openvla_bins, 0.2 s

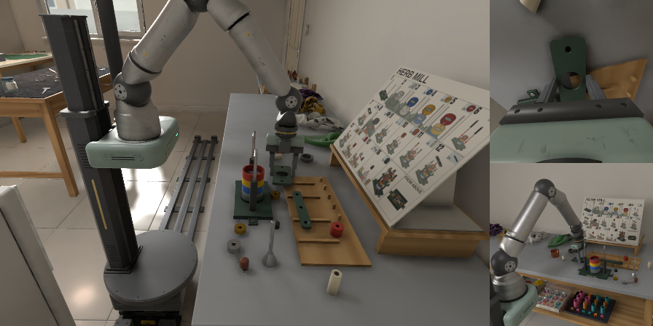R 118 29 840, -3 94 35, 99 8 -13, 55. Base. Camera 1240, 3 -88 -47

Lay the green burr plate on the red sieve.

128 118 122 128 128 128 106 128 128 128
